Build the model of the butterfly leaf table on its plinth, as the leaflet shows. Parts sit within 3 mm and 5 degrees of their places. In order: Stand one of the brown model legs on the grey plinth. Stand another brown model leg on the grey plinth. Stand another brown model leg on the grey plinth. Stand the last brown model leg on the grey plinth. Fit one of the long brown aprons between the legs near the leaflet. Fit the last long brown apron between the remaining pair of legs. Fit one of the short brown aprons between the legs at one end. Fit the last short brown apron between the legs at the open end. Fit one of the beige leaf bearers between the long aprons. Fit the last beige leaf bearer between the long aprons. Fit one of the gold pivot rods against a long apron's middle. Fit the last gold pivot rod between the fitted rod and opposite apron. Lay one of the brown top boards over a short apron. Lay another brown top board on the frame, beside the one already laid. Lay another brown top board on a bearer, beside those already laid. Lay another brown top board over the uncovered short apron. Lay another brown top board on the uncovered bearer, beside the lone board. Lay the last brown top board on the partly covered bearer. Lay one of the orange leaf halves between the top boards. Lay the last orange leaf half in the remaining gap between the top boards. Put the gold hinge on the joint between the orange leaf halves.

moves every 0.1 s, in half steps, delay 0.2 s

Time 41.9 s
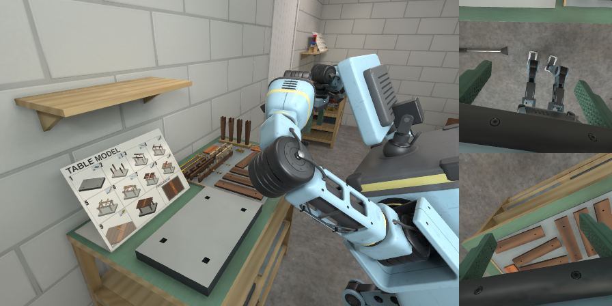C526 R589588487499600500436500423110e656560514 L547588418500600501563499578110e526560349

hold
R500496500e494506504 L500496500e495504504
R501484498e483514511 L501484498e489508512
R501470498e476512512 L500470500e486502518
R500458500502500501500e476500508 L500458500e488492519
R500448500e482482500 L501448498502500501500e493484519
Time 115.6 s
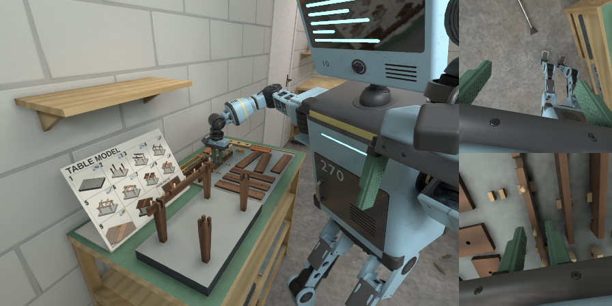C526 R486652526500600500411500546026e554567545 L551554297499600500459499591110e616535274

R502516501
hold
R500500500
R500500500500500500474
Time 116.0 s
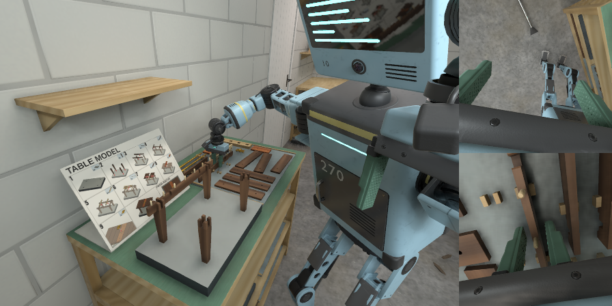C526 R486655526500600501411499546026e553568544 L551554297499600500459499591110e616535274

hold
hold
hold
hold
hold
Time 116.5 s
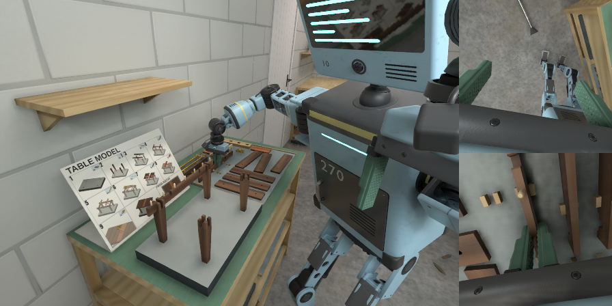C526 R486655526500600501411499546007e553568544 L551554297499600500459499591110e616535274

R500482500
R499460497e518500505
R500434487e524500506
R503416472
R505410455
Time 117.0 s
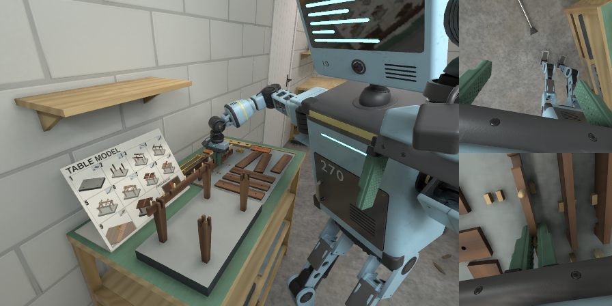C526 R486650526500600501411499546007e556567545 L551554297499600500459499591110e615535274

R506410445
R507414438
R508416437
R508418432
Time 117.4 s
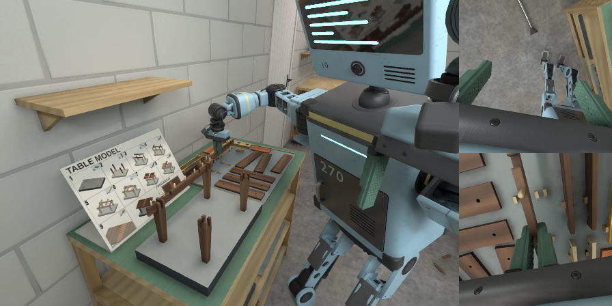C526 R487630515499600501411499546007e557566545 L551554297499600500459499591110e615535274

R508424428
R508432419
R509440412
R510450406
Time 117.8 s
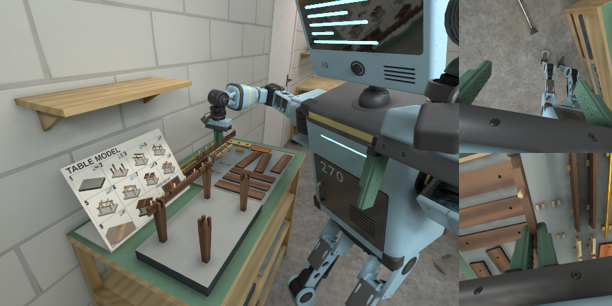C526 R489615502499600501411499546007e553566544 L551554297499600500459500591110e615535274

R510460402498502499500
R511472400
R513482396e418500454
R512490394e421496448
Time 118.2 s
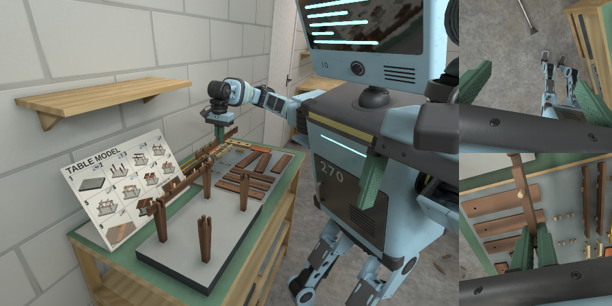C526 R491603482499600501411499546007e539568539 L551554297499600500459500591110e615535274

R512494394500500500500
R514502395
R512500394
R512500394
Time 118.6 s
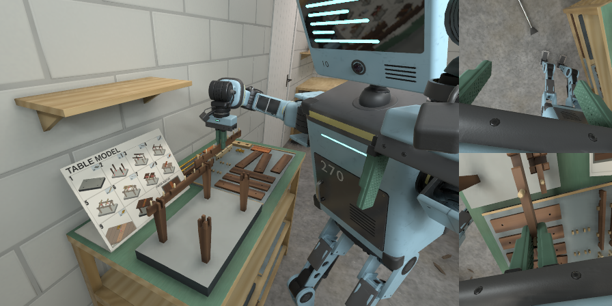C526 R494601460500600501412500547007e521568527 L551554297500600500459500591110e615535274

R512500394
R512500394e445484411
R512500394e453472408
R511498395e459476405
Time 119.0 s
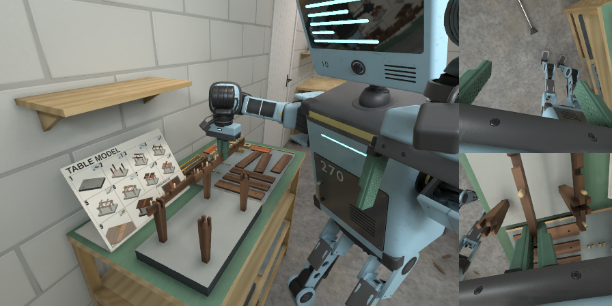C526 R496601436500600501412500547007e505569509 L551554297499600500459500591110e615535274

R513502396
R511504404
R511512418
R507526447
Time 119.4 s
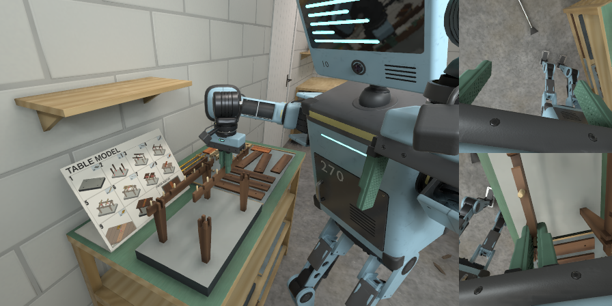C526 R499601413500600501412500547007e496564487 L551554297499600500459500591110e615535274

R503536477
R501526494
R500508500
R500500500500502500500
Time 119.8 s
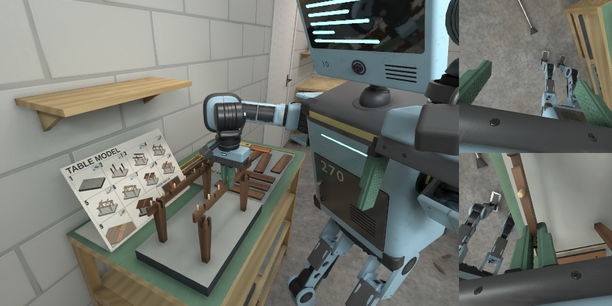C526 R500607401500600501412500547007e493567476 L551554297499600500459499591110e615535274

hold
hold
R499500502
R499502502500498500500
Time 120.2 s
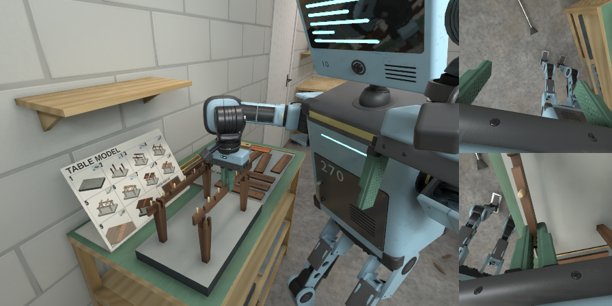C526 R500607401500600500412500548007e493567476 L551554297499600500459499591110e615535274

R500506500500496500500
R500510500
R500510500
R500510500
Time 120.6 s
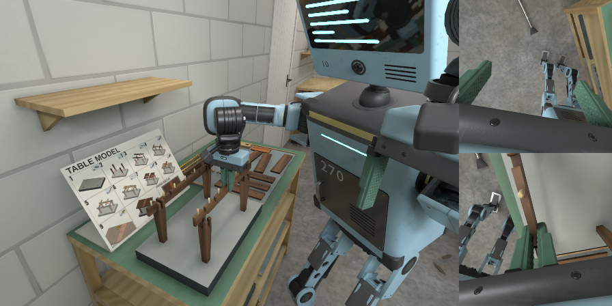C526 R500608401500600501411500546007e493568476 L551554297499600500459499591110e615535274

R500510500
R500512500
R500512500
R500512500
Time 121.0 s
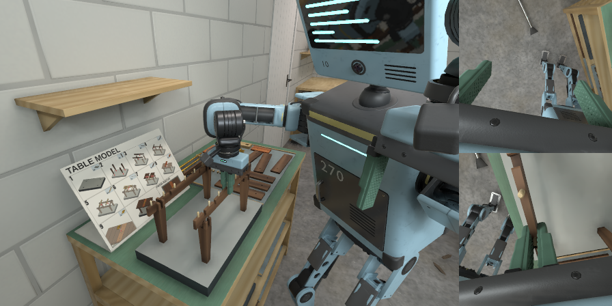C526 R500610401500600501411500546007e493568476 L551554297499600500459499591110e615535274

R500510500
R500510500
R500510500
R500512500
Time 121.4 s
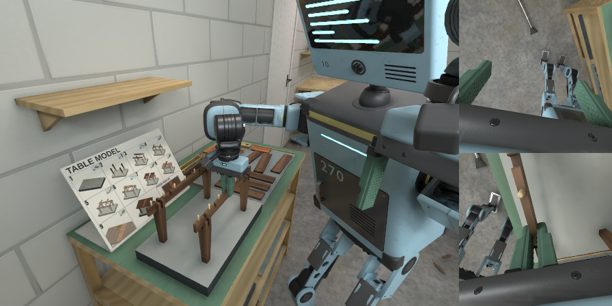C526 R500613401500600501411500546007e493570476 L551554297499600500459499591110e615535274

R500512500
R500510500
R500506500
hold
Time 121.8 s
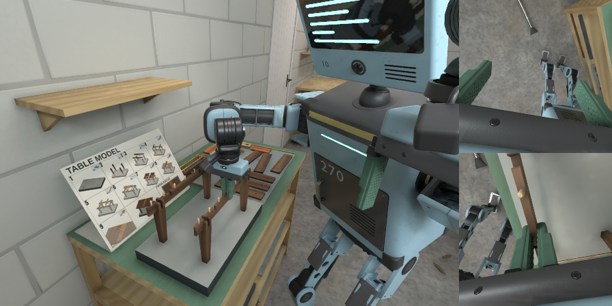C526 R500615401500600501411500546007e493571476 L551554297499600500459499591110e615535274

hold
R500500500500500500519
hold
hold
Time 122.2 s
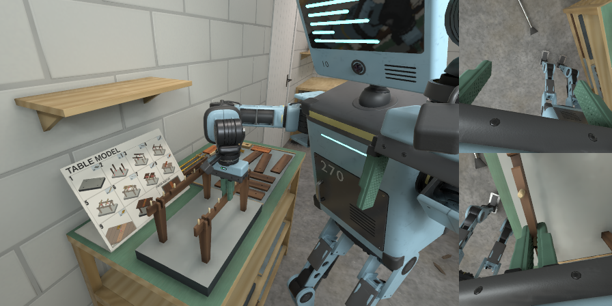C526 R500616401500600501411500546007e493572476 L551554297499600500459499591110e615535274

hold
R500496500
R500476500
R501452503
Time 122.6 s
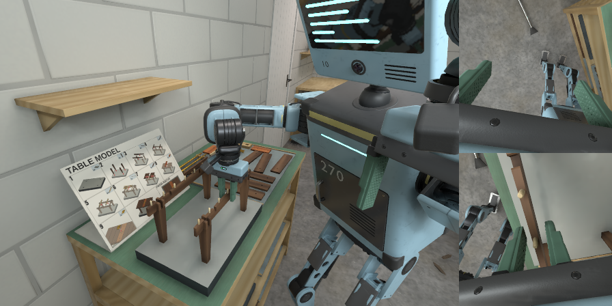C526 R500615401500600501411500546026e493571476 L551554297499600500459499591110e615535274

R498428517e503458511
R495422536e509442534
R491442565e518450561
R487474590e526480590
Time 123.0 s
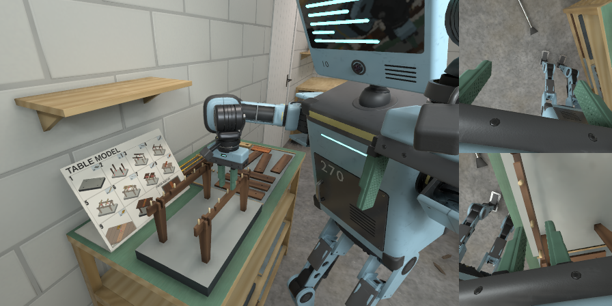C526 R500604403500600500411500546026e494566477 L551554297499600500459499591110e615535274

R486492603
R485500604
R486506603
R484512602
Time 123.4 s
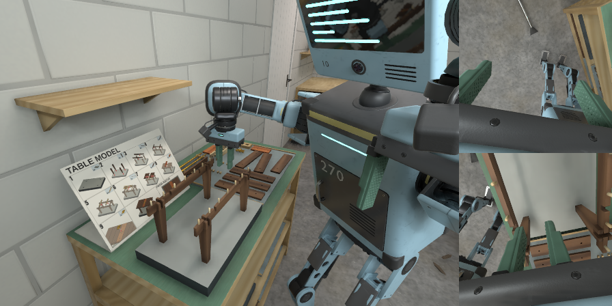C526 R497598426500600500411500546026e501562500 L551554297499600500459499591110e615535274

R480518600
R478524599
R476530595
R475536593
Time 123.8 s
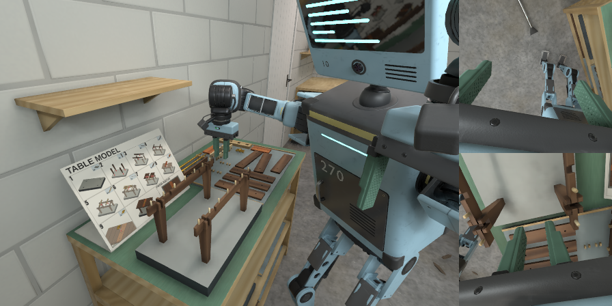C526 R493602448500600500411500546026e513566519 L551554297499600500459499591110e615535274

R474544590
R471548586500500500500
R469554583
R468558580
